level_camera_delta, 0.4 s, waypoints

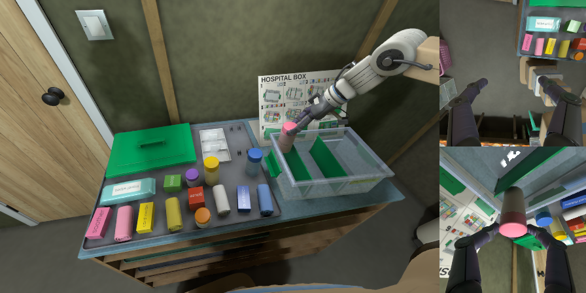R 252 403 483, -41 88 25, -51 0 -86, 44, tips 0 -30 146, 0 31 146. L -441 215 143, 0 100 0, 95 0 31, 91, tips 0 54 146, 0 -53 147. Base. Head -18 46. Camera 599, 0 72 69, 100 0 0

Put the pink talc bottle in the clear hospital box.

R500561499500500500485t500510498i500483496 L500500500500500500501t500501500i500500500 B500500500 E500500
